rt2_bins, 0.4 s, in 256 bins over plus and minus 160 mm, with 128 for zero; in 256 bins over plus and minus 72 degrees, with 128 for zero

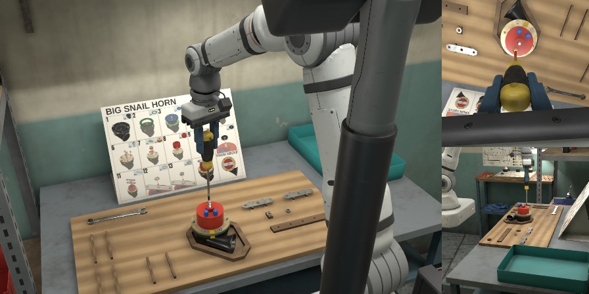R 540 120 1145, -1 0 -100, -29 96 0, 31. Base. Camera -400 420 1704, 82 -29 -50, -34 -94 -1

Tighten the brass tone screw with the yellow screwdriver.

0 128 128 128 128 128 218 205 128 128 128
